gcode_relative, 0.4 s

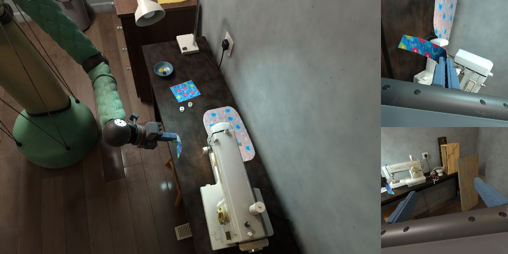R 844 -30 368, 54 84 -7, 84 -53 13, 110. L 654 701 167, 5 86 -50, 3 50 87, 2. Camera 1024 605 965, -44 19 -88, 28 96 7

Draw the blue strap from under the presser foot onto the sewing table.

T1 G91 G1 X0.0 Y-0.2 Z0.0
T2 G91 G1 X-38.7 Y69.1 Z0.0 A-1.6 B-0.3 C7.2 S0.0
